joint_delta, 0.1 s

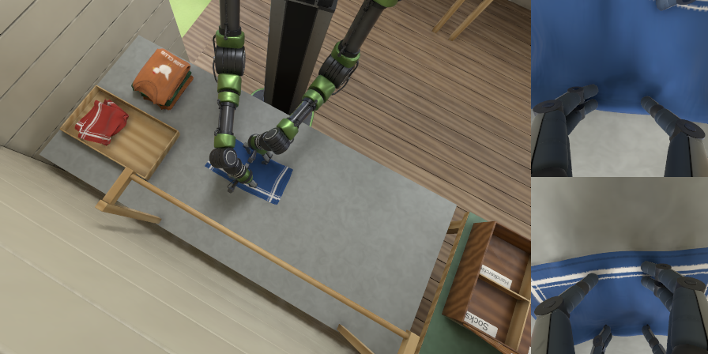R joints -11 22 60 39 -69 106, 591 -53 18, -3 0 -100, -24 -97 1, 59, tips 0 -39 145, 12 37 147, -12 38 147. L joints -25 7 81 39 -78 94, 467 -25 20, 8 -1 -100, -24 -97 -1, 59, tips 0 39 145, 12 -38 146, -12 -38 146. Torso joints 742. Base. Camera 837 55 1157, -25 -2 -97, -26 96 5

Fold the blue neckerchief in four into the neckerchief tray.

R500505476503514489501t500499500i500500500m500501500 L500500500500500500501t500500500i500499500m500500500 B500500500
